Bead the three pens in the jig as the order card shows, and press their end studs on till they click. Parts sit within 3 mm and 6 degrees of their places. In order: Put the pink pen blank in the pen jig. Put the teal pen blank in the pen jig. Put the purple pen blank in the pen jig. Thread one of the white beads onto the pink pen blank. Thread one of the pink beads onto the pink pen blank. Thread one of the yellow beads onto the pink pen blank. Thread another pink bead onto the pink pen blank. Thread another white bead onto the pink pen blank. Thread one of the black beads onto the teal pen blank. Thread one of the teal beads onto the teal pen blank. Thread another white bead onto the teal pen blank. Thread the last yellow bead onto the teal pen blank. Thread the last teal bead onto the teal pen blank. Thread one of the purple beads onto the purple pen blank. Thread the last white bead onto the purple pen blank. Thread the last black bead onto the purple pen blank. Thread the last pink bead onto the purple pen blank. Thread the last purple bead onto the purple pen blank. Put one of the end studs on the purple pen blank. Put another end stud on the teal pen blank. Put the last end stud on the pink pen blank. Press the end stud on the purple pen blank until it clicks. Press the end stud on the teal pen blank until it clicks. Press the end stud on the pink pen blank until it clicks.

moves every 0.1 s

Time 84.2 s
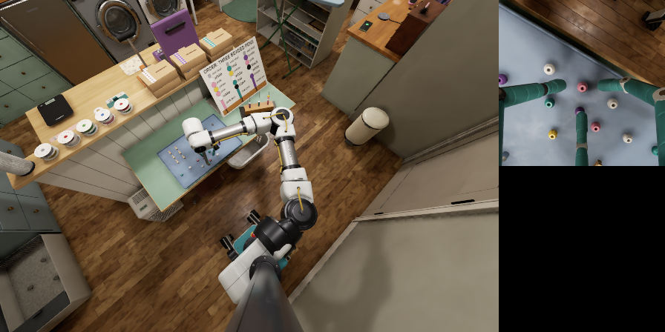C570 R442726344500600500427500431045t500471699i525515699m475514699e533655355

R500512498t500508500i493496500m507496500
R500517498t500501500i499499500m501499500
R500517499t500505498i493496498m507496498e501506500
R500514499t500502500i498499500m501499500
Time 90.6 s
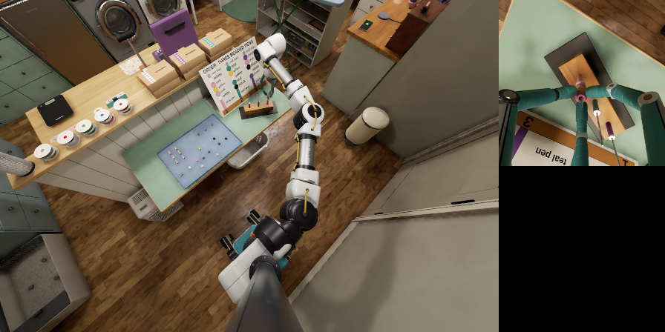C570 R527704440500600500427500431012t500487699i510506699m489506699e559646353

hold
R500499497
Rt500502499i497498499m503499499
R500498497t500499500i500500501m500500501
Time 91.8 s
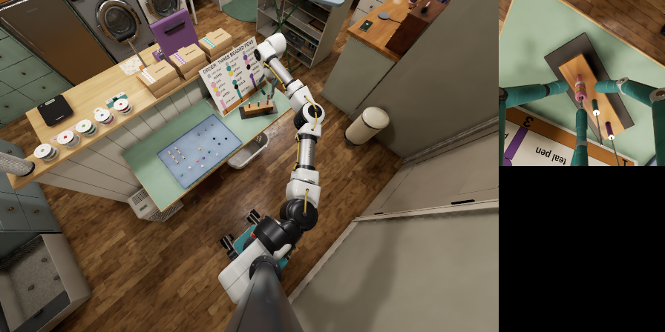C570 R527704439500600500427500431038t500474699i522513699m478512699e559646353

R498470496m498502501
R496456493
R488456484
R474469469e511492497
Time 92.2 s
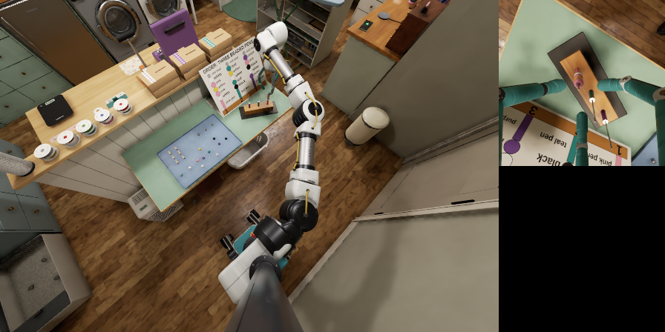C570 R526691438500600500427500431046t500471699i525515699m475515700e558641352

R464487457e522502495
R459499451e521507496
R457506451e515508497
R458513451e511509498
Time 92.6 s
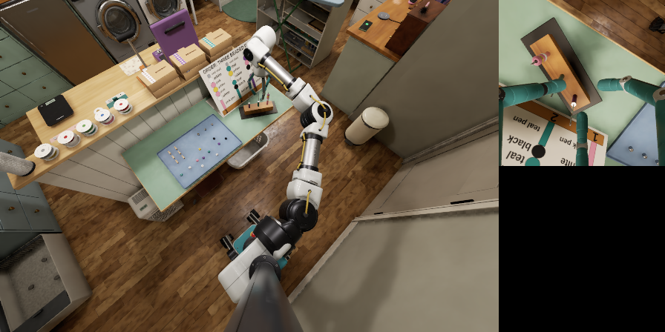C570 R513688424500600501427501431046t500471699i525515699m475515700e566642351

R459520453e509510498
R460523454
R460523454
R460523454
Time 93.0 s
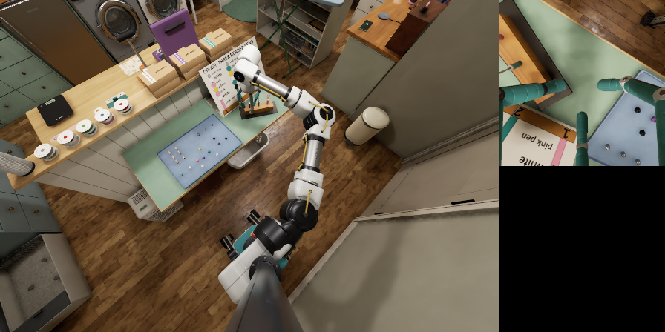C570 R497697405501600501427501431046t500471699i525515699m475515700e569645351

R460524454
R460524455e491507503
R460524455e487506504
R460524455e486507504
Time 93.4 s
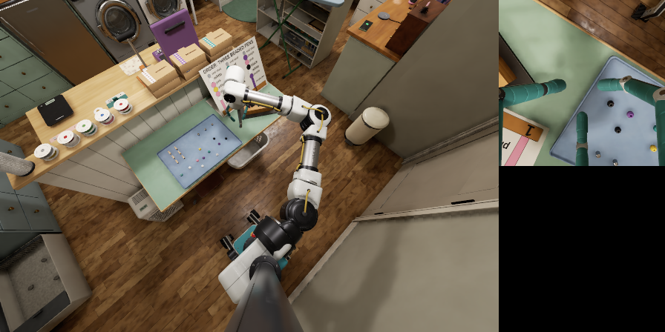C570 R483706389501600501427501431046t500471699i525515699m475515700e566647352

R461524454e481508505
R461523455e479509505
R461524455e477509505
R461524455e473510505
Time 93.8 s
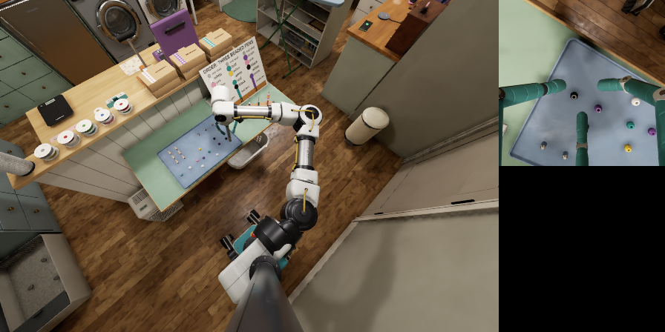C570 R470714375501600500427501431046t500471699i525515699m475515700e558650354

R461523456e472510504
R463522458e471510503
R468519464
R476514472
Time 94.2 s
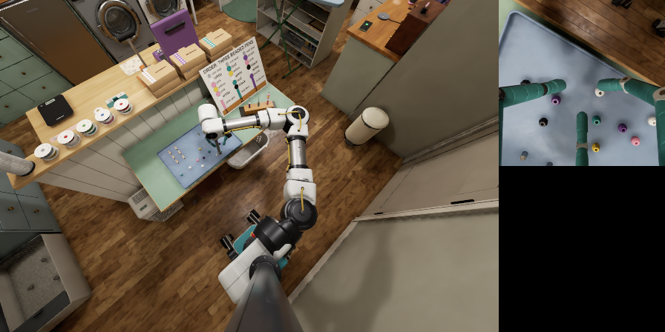C570 R456723359501600500427501431046t500471699i525515699m475515700e547654355

R485508482
R493503491
hold
hold
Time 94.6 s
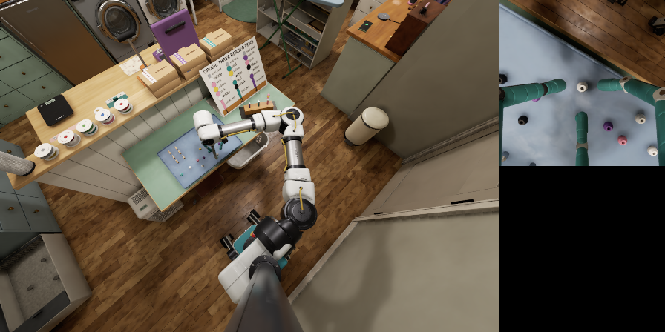C570 R452727354500600500427500431046t500471699i525515699m475515700e543655355

hold
R500505499t500505501i496498501m505497500
R500512498t500510501i491495501m510494500
R500517498t500507500i495497500m505497500
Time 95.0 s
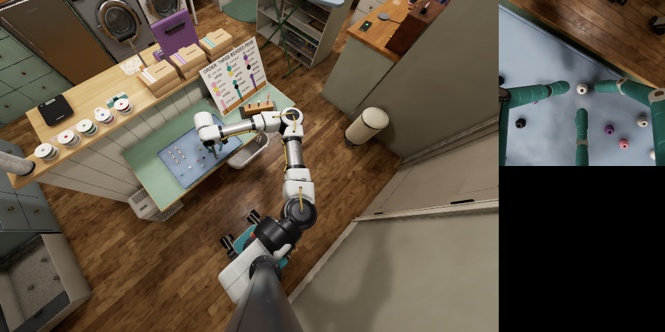C570 R452729354500600500427500431032t500478700i520512700m481511700e543656355

R500517498t500505498i493496498m507496498
R500514499t500503500i497498500m502499500
R500509499t500504500i495497499m504497499
R500504499t500505499i494497498m505496498
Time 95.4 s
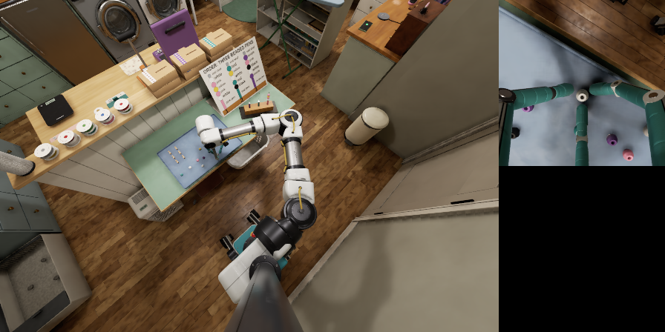C570 R452735354500600500427500431021t500482699i514508699m485509699e543659355

Rt500501500i500500501m500499500
Ri502501501m498501501
Rt500498501m497502502
hold
Rt500502500i499499500m502500500
Rt500504500i497498500m504498500
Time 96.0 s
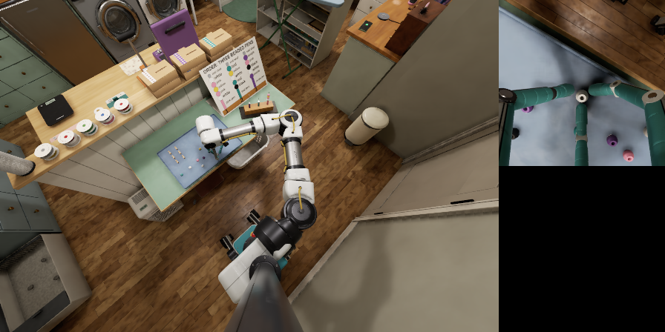C570 R451735354500600500427500431021t500483699i514508699m485508699e543659355

Rt500504500
Rt500504500i497498500m504498500
Rt500504500i497498500m504498500
Rt500504500i496498500m504498500
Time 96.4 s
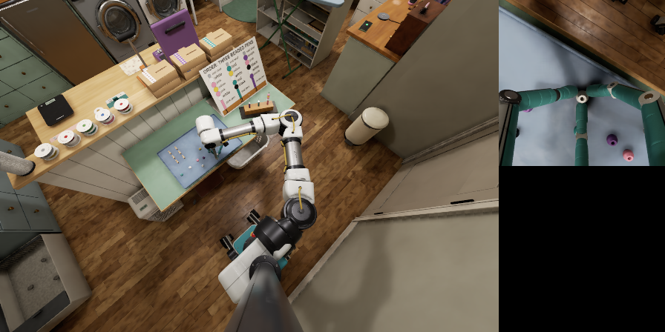C570 R451735354500600500427500431013t500488700i511506700m487507700e543659355

Rt500501500i499500500m501500500
Rt500504498i495497497m506497497
Rt500505498i493496497m508496497
Rt500506498i493495497m509495497
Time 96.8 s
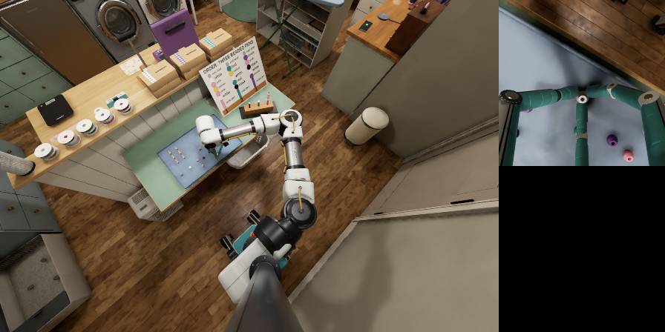C570 R451735354500600500427500431012t500489699i510506699m488507699e543659355

Rm507496498
R500498498
R500495499
R501488500
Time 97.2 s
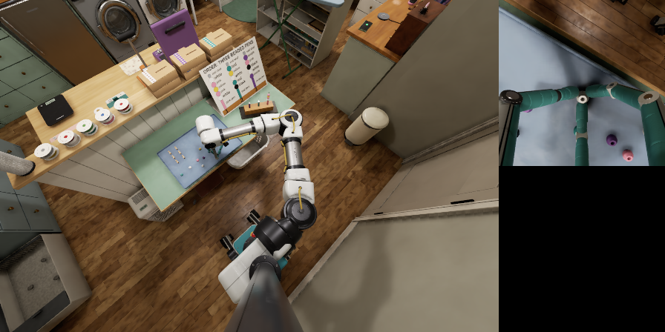C570 R452734353500600500427500431011t500489699i510506699m489507699e543659355

R503479502
R511472510
R519468520e518484500
R528468530
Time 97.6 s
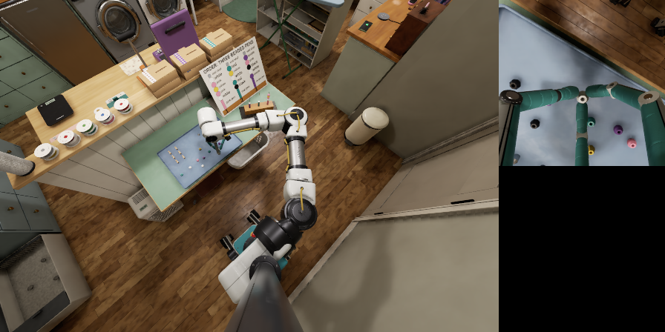C569 R457724359500600500427500431011t500489699i510506699m489507699e547655355

R533469537
R536470539
R537470540
R537470540
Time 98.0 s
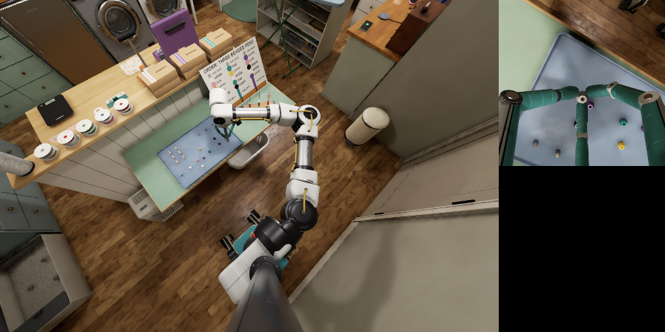C570 R469713373500600500427500431011t500489699i510506699m489507699e558650354

R537471540e521489495
R537471540
R537470540
R537470540
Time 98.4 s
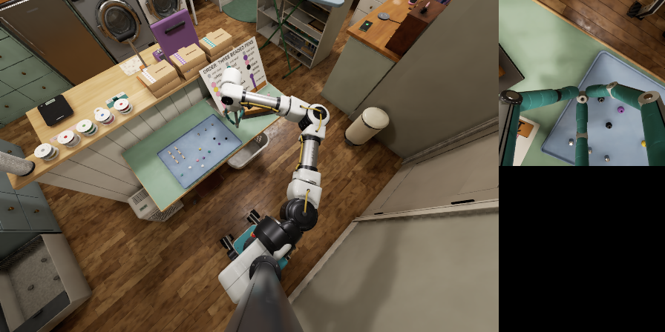C570 R481705387500600500427499431011t500489699i510506699m489507699e565647352

R537471540
R537471540
R537471540
R538473541e498490500
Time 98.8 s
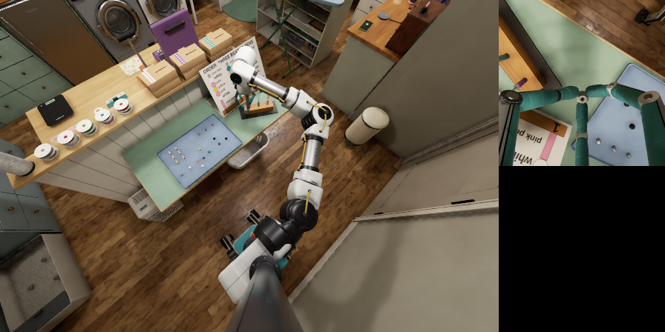C570 R496693405499600499427499431011t500489699i510506699m489507699e567645351

R538478541e498490499
R538484541
R537490540i492497498m507495498
R537495540
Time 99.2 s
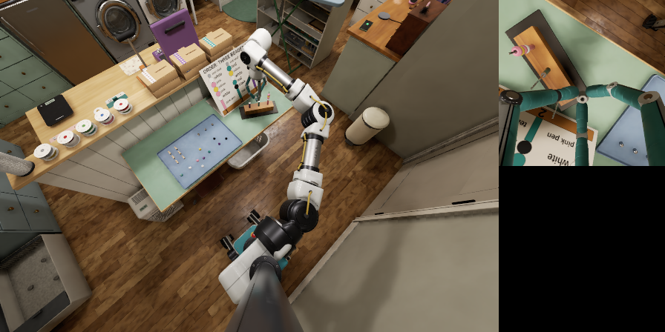C570 R510688420500600499427499431011t500489699i510506699m488506699e566641351

R537499540
R537501539
R534502536
R527501528
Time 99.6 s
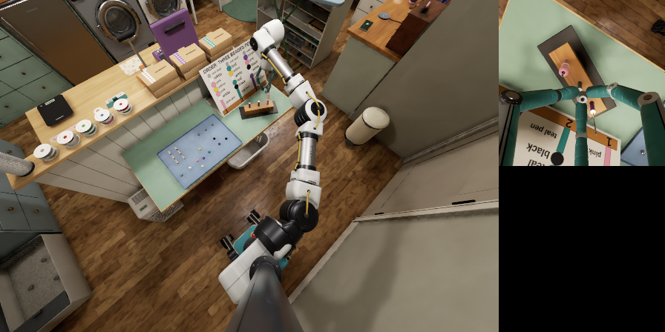C570 R523689435499600499427499431011t500489699i510507699m488506700e559640352

R519499520i494495497m508497497
R510498510
hold
hold
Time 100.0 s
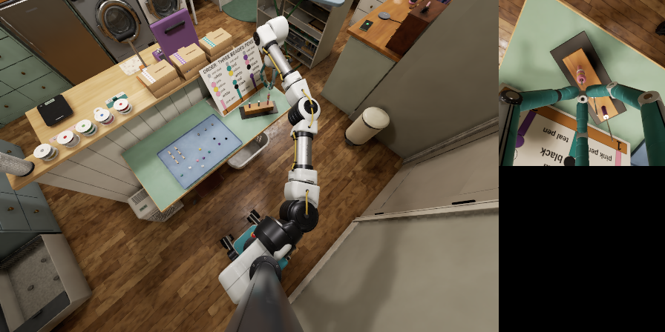C570 R527689440500600500427500431011t500489699i511506699m489507699e552638353

R500499497
hold
R500500497
R501505496
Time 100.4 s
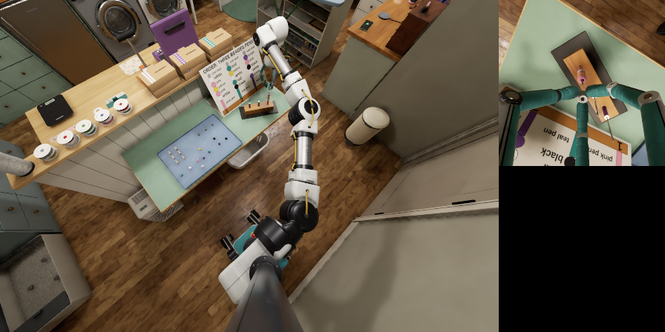C570 R527689440500600500427500431011t500489699i511506699m489507699e553639353

R502512496e503504500
R503516496i492497498m506495498
R504515496
R502513497
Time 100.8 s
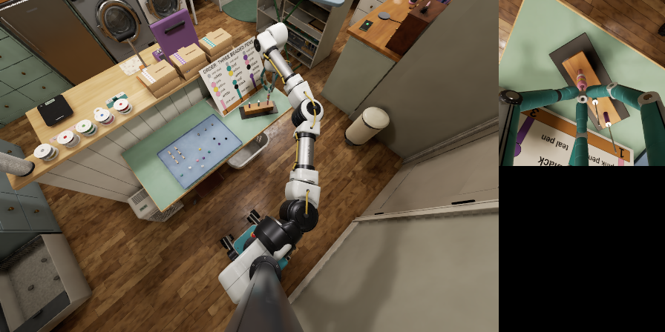C570 R527694440500600500427500431011t500489699i510506699m489506700e556641353

R501513497
R500514497
R500513497
R500509497i493495497m508496497
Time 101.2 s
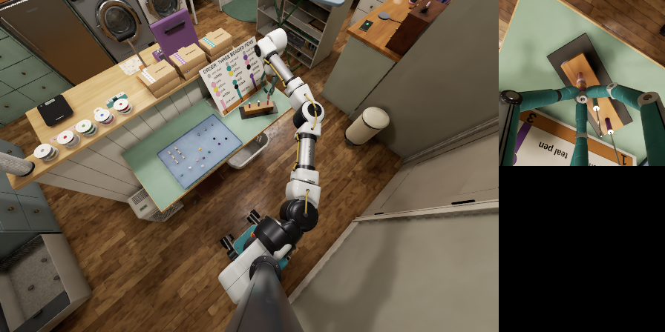C570 R528700440500600500427500431011t500489699i510507699m488506700e558643353

hold
hold
hold
R500499498
hold
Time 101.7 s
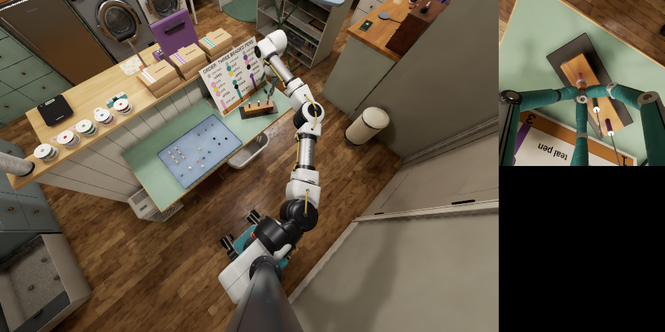C570 R528701440500600500427500431011t500489699i510506699m489506699e558644353

hold
Rt500503499i495497498m506497498
R500498497t500501500i498499500m502499500
Rt500499500i501500500m499500500
Rt500499500i501501500m499501500
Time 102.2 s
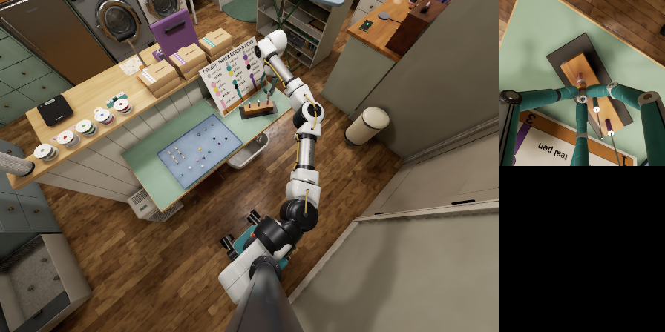C570 R528701440500600500427500431013t500488699i511507700m488507700e558644353

Rt500498500i502501500m498501500
Rt500498500i502501500m498501500
Rt500494500i505503500m495503500
R500496497t500489500i509505500m491505500
R500488497t500486500i512507500m489507500
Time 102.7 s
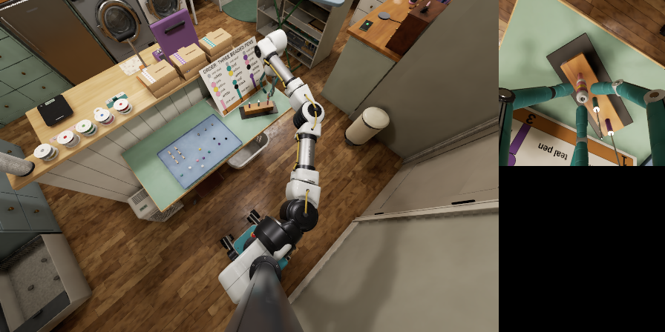C570 R528701440500600500427500431026t500481699i517510700m482510700e558644353

R499478496m492505500
R493467492
R486461485
R473469474
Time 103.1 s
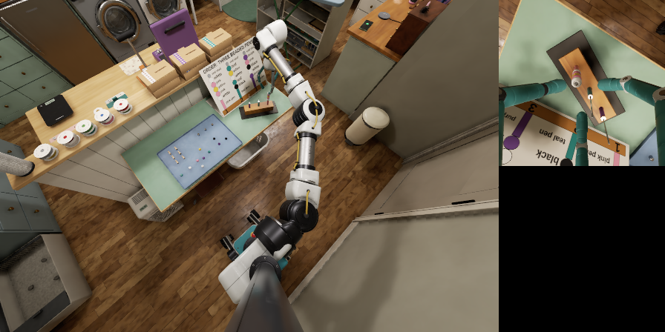C570 R524689437500600500427500431046t500471699i526515700m474515700e557640352

R462484463e513500497
R455495457e513504498
R453499456e509504498
R452504456e503504500
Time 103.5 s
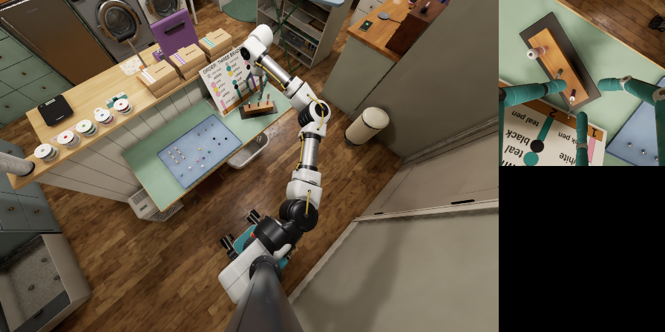C570 R508687422501600501427501431046t500471699i526515700m474515700e563640351

R453510457
R456517459
R458525461
R460532463
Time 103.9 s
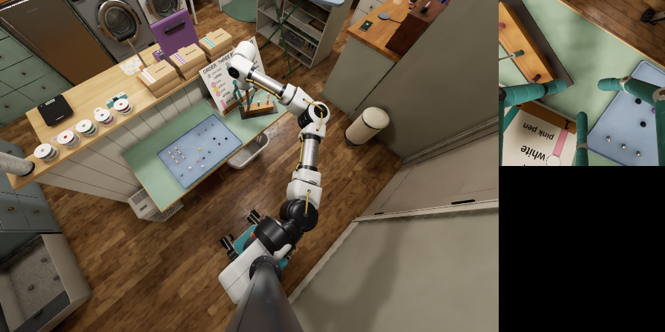C570 R492695408501600501427501431046t500471699i526515700m474515700e563643352

R462536465
R463537466
R463537466e489512503
R463538466e487511503
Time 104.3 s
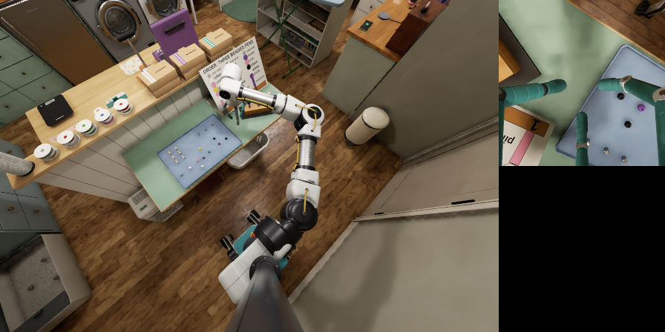C570 R479709396501600500427501431046t500471699i526515700m474515700e560648353

R464537466
R465536467
R467533469
R473526475
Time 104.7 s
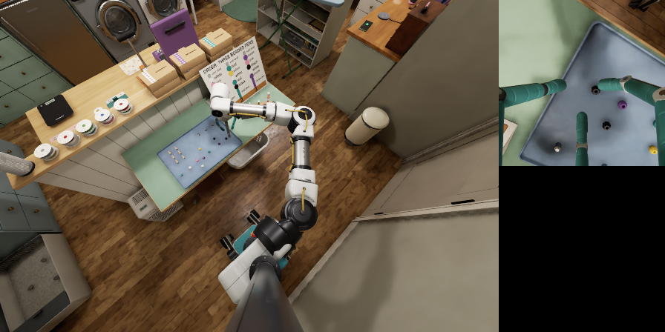C570 R466722384501600500427501431046t500471699i526515700m474515700e554653354

R482518482
R491509490
hold
hold
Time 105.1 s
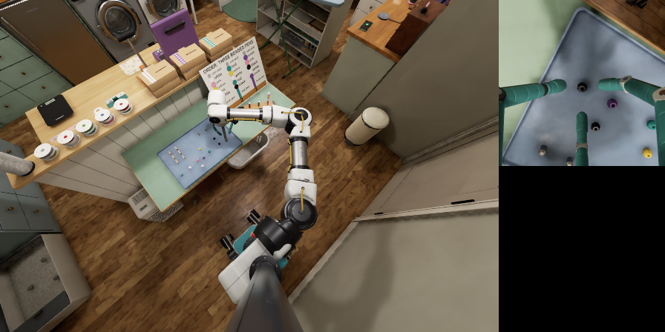C570 R463726381500600500427500431046t500471699i526515700m474515700e551655354

hold
R500505499t500503500i497498500m503498500
R500512499t500508500i492495500m508495500
R500517499t500501500i498499500m502499500
R500517498t500505499i493496498m508496498
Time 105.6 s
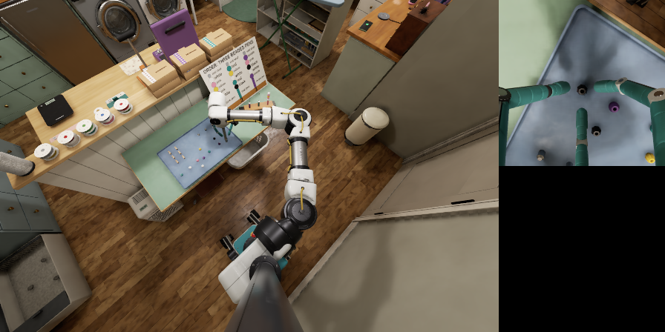C570 R463729381500600500427500431035t500476699i521512700m479512700e551657354

R500513498t500502500i498499500m502499500
R499509499t500504500i496498500m504497500
Rt500503501i497498501m502498501
Rt500501500i498499500m502499500
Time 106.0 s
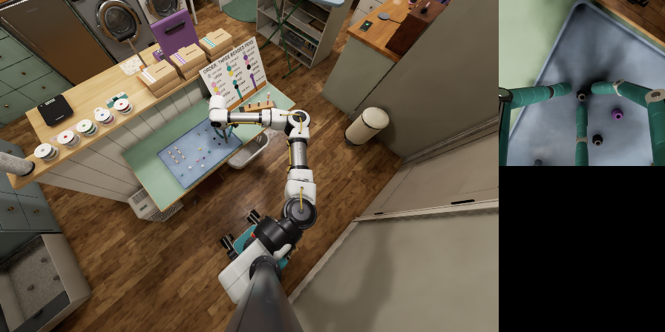C570 R463734381500600500427500431027t500479699i517510699m483510699e551659354

Rt500506499i493496498m507496498
Rt500506498i492496497m508496497
hold
Rt500500501i501501502m499501502
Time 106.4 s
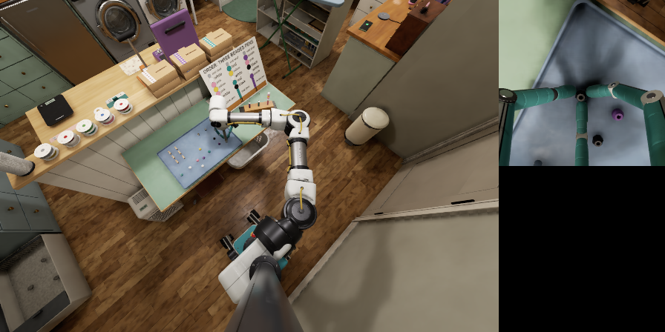C570 R463735381500600500427500431014t500485698i511506698m489506697e551659354

Rt500499501i501500501m499501501
R500499498t500502499i496498499m504498499
Rt500505499i494497498m506496498
hold
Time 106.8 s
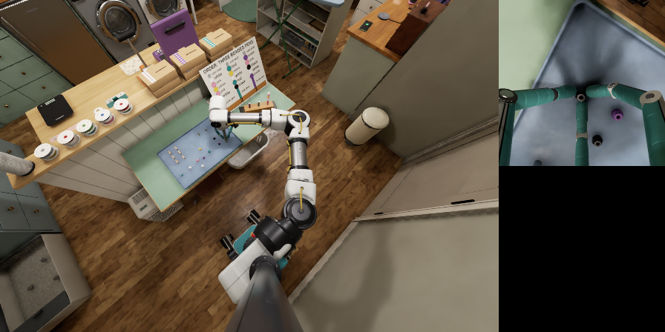C570 R463735381500600500427500431013t500485698i511506698m490506698e551659354

Ri496497499m504498499
hold
hold
hold
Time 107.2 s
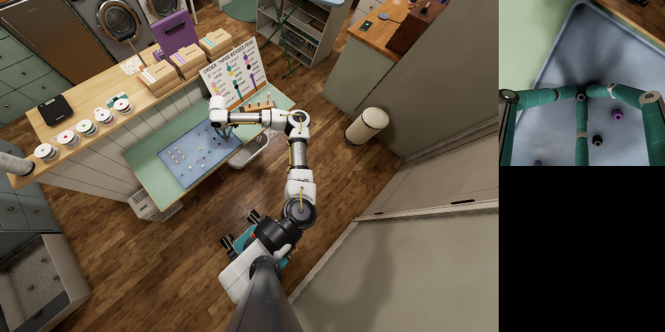C570 R463735381500600500427500431012t500486699i511506698m490506698e551659354

R500497499
R500495499e500496500
R501487500
R503479501
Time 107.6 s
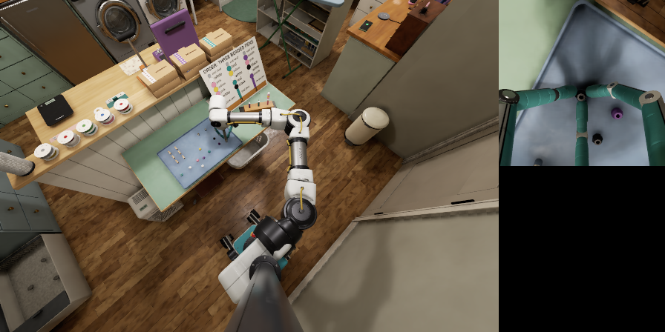C570 R463734381500600500427500431012t500486699i511506698m490506698e551658354

R508470507
R515465515
R523462524
R529461530
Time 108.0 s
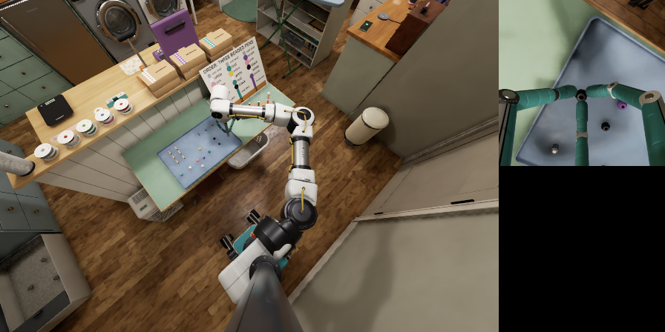C570 R468722387500600500427500431012t500486699i511506698m490506698e554654354

R532460534
R532460534e509485498
R532461534e507484498
R532461533
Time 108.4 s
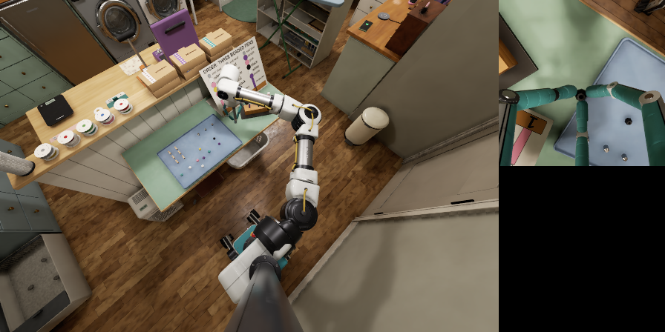C570 R479708400500600500427500431012t500486699i511506698m491506698e558648353

R532461533
R532461534
R533464535
R534468536
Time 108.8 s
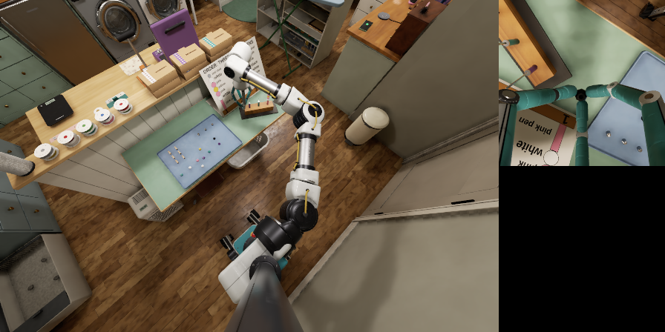C570 R489696411499600500427499431012t500486699i511506698m491506698e558643353

R535476537
R535484538e485489500
R535491537
R534495535
